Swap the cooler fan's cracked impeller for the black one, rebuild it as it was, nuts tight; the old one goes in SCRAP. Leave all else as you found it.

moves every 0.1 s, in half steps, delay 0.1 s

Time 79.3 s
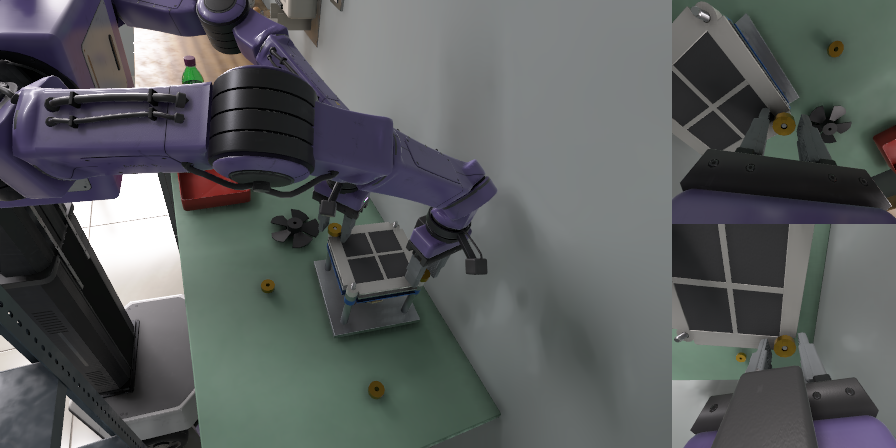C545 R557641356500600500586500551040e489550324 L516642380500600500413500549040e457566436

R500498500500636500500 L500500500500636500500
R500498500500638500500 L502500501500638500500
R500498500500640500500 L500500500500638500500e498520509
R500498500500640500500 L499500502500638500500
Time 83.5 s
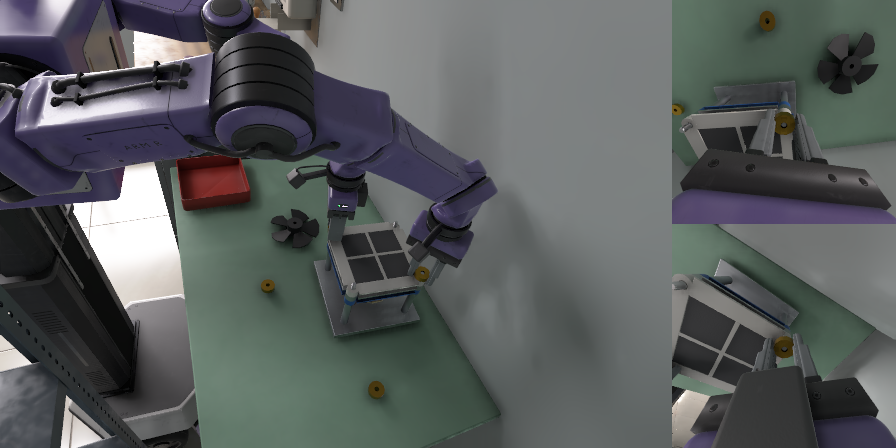C545 R557641356500600500586500450027e488546331 L516642380500600500500500600027e458570438

R500500497498360499500 L498498499500362500500
R500500497498360499500 L498498499500362500500
R500500497498368499500 L498498499500368500500e498484496
R500500497500406500500 L498498499500404500500
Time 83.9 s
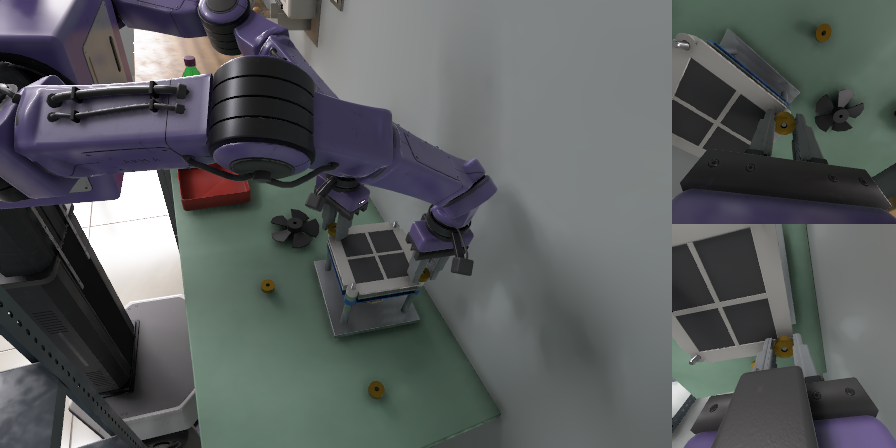C545 R557641356500600500594500535027e488549326 L516641380500600500423500564027e457567437

R500500497500448500513 L498498499500446500513
hold
L500500500
hold
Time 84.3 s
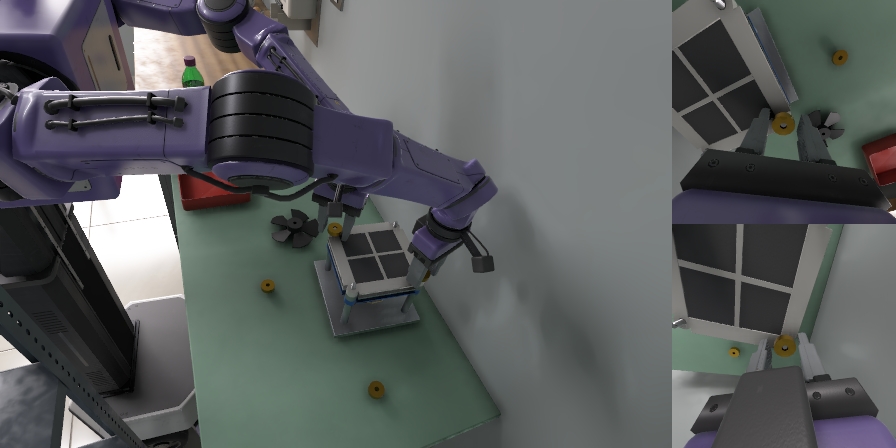C545 R557641355500600500578500563040e489550323 L516641380500600500407500536040e457566437

R500500503500508500500 L502500501500508500500
R499500502500544500500 L500500500500544500500
R500500500500586500500e499490514 L500500500500586500500
R500500500500618500500 L499500502500620500500
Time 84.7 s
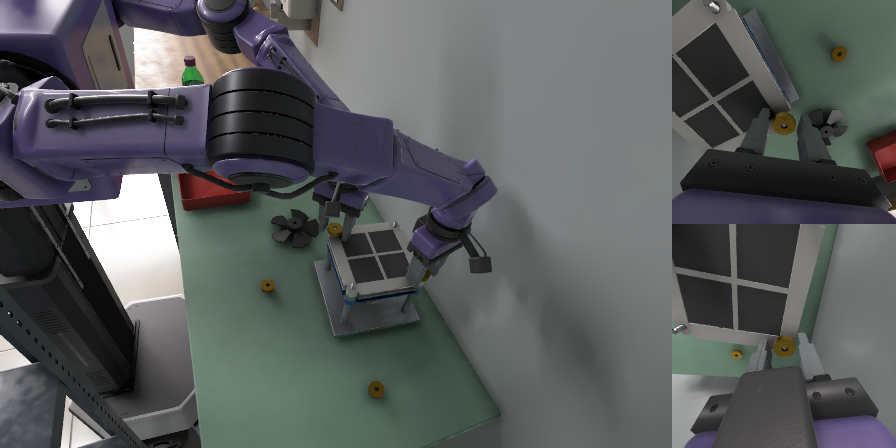C545 R557641356500600500585500553040e489550324 L516641380500600500411500546040e457566437

R500498500500632500500 L499500502500634500500
R500498500500638500500e497486520 L499500502500638500500e502520507
R500498500500638500500 L499500502500638500500
R499500502500640500500 L500498500500638500500
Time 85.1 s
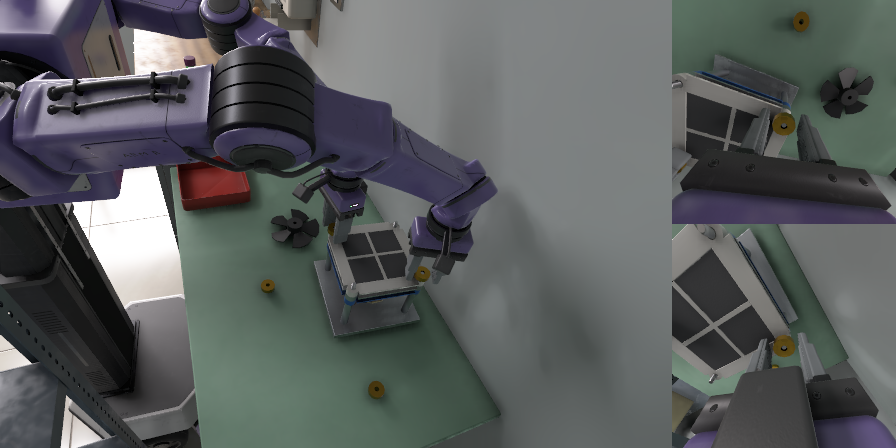C545 R557641356500600500600500493040e488547327 L516641380500600500457500590040e458568438

R500500500500638500500 L500500500500638500500e502520501
R500498500500638500500 L500500500500638500500
R500498500500638500500 L499500502500638500500e502522501
R500498500500638500500 L500500500500640500500
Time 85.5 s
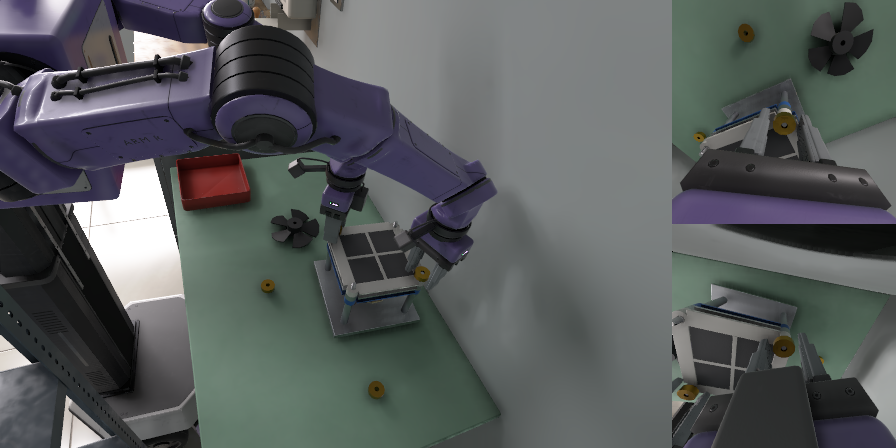C545 R557641356500600500557500418040e488545332 L516641380499600500542501591040e458571439

R500500500500638500500 L500500500500640500500
R500500500500638500500 L500500500501640498500e500518500
R500500500500638500500 L500500500501638498500
R500498500500640500500 L500500500500638500500
